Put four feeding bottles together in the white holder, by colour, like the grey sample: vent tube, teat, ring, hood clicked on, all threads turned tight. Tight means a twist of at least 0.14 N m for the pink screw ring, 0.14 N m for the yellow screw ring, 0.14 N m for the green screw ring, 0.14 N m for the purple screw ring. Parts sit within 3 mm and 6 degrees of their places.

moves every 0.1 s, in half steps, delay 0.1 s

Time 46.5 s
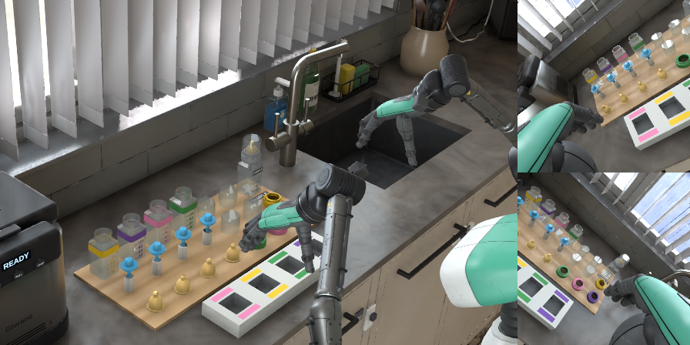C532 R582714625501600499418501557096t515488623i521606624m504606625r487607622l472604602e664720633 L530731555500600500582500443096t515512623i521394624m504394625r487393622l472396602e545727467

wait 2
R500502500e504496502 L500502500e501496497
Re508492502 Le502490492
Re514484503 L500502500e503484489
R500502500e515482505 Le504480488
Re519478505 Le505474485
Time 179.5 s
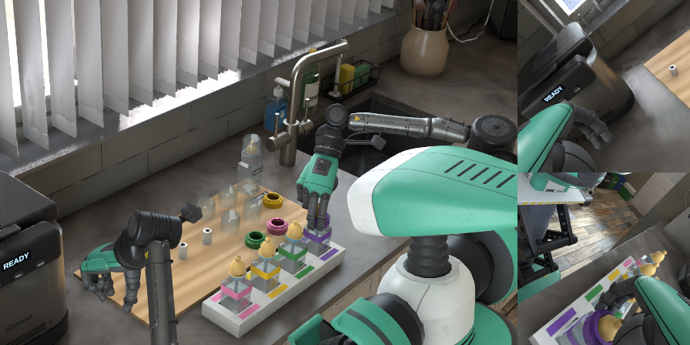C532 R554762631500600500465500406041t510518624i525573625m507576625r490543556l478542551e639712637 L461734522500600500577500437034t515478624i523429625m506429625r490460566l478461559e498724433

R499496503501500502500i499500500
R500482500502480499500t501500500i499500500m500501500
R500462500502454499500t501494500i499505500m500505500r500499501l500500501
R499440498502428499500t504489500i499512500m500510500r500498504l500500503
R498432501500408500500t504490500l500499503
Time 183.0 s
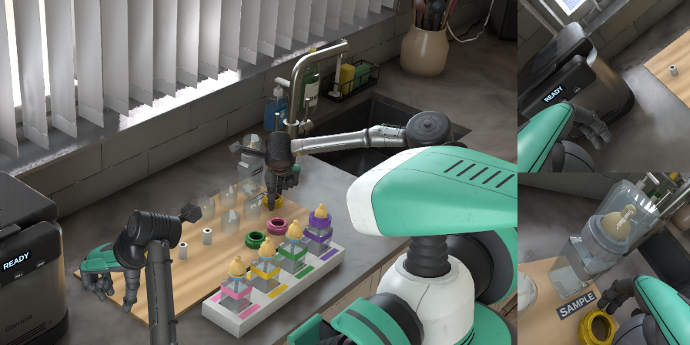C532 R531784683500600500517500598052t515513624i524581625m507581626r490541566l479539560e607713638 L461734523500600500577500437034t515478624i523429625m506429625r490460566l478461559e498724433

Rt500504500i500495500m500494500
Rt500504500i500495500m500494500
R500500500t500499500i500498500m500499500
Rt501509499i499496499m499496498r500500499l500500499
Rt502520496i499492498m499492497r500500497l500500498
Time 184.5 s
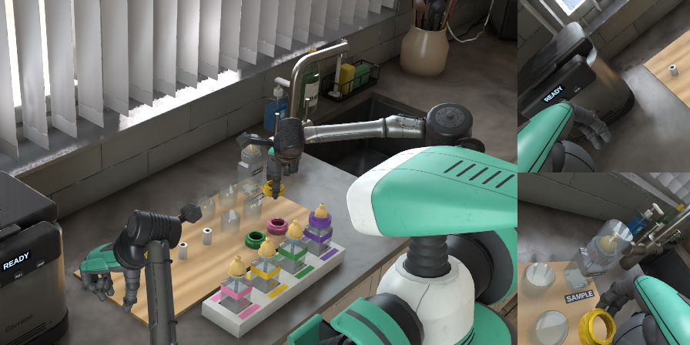C532 R530769670500600500491500600041t514518624i524574625m506573625r491541558l479540553e616708638 L461734522500600500577500437034t515478624i523429625m506429625r490460566l478461559e498724433

R492460392500430500500r499501499l500501499
R491460390499430498500e544490494
R491460390499432498500
R491458390499432498500r500501499l500501499
R491460390499430498500
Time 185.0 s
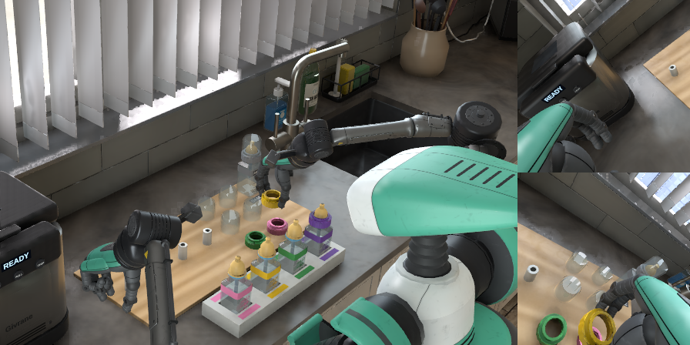C532 R528758642500600501435499576040t514518624i524574625m506573625r490542557l478541552e628705637 L461734523500600500577500437034t515478624i523429625m506429625r490460566l478461559e498724433

R491460393500430500500
R490460391498430501500
R491460390497430499500e497486495
R491460390499430498500
R491464393499430498500
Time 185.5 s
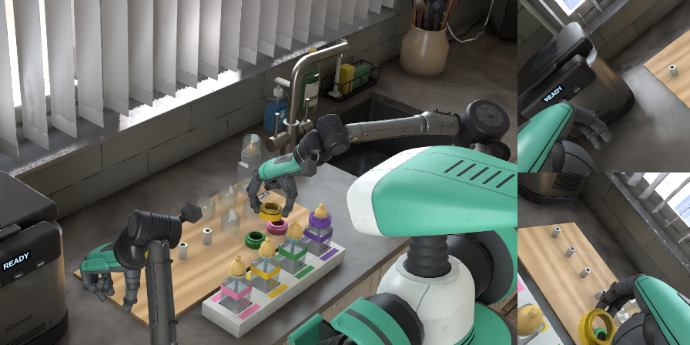C532 R526748614500600501403500524040t514518624i524574625m506573625r490543556l478542551e631704636 L461734523500600500577500437034t515478624i523429625m506429625r490460566l478461559e498724433

R490474400497434499500
R492500430497454499500
R496522463497478499500
R499522487
hold
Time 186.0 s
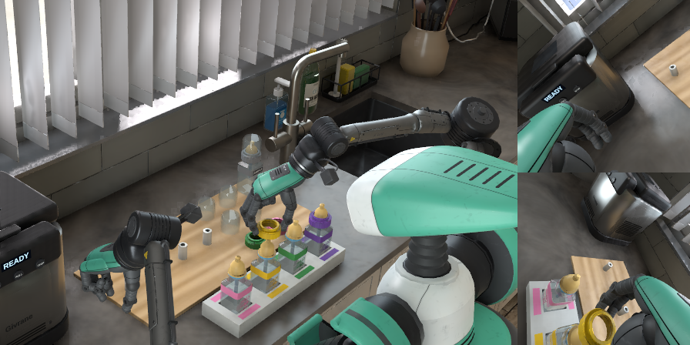C532 R524747596500600501401500484040t514518624i524574625m506573625r490543556l478542551e625703636 L461734523500600500577500437034t515478624i523429625m506429625r490460566l478461559e498724433

hold
R500500500
R500502500
R499514503501500497500
R499528506500500493500
R495538503502500487500e477492498
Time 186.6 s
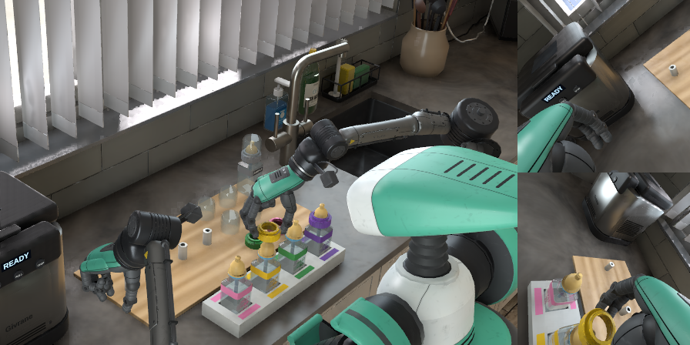C532 R524749597501600501401501484040t514518624i524574625m506573625r490543556l478542551e624704636 L461734522500600500577500437034t515478624i523429625m506429625r490460566l478461559e498724433

R493542500502500485500e469488496
R493538497504500483500e466494498
R494532499503500486500e471498499
R497520499t503527493i498487497m500488497e483500499
R500510500
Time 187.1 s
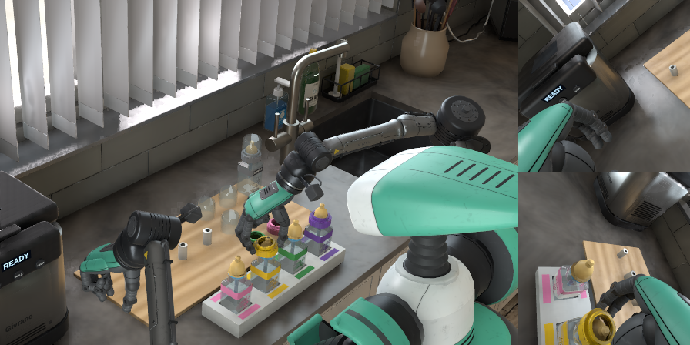C532 R523758597513599502402513485040t514518624i524574625m506573625r490543556l478542551e618702636 L460734522500600500577500437034t515478624i523429625m506429625r490460566l478461559e498724433

R506504501
R511502503499500503500
R513504502498500515500
R510508501496504528500
R506506501498516523500
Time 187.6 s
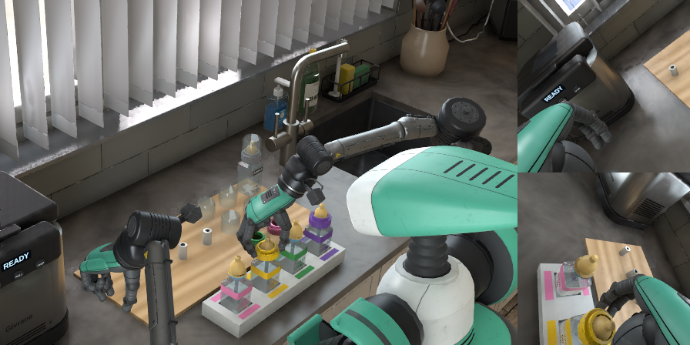C532 R525760597510600502402510485040t515518624i524574625m506573625r490543556l478542551e620704636 L460734522500600500577500437034t515478624i523429625m506429625r490460566l478461559e498724433

R502504499499532510500
R497506499498560501500
R496506498499586498500e459452483
R497504499500602500500
R497504499500610500500
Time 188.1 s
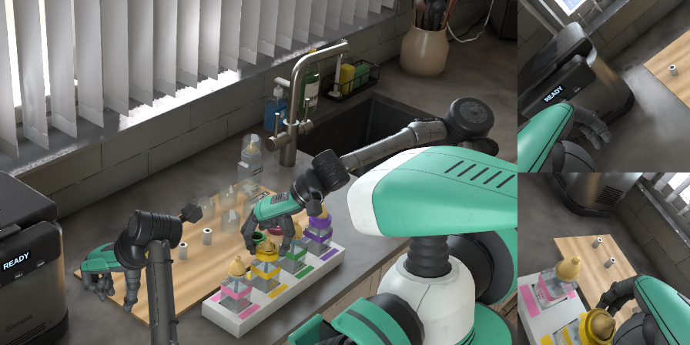C532 R525760597500600500403500524040t514518624i524574625m506574625r490543556l478542551e621701635 L461734523500600500577500437034t515478624i523429625m506429625r490460566l478461559e498724433

R497504499498614501500e401444453
R497506499500616500500
R499506498502616499500
R499506498502616499500
R497506499500614500500e414492447
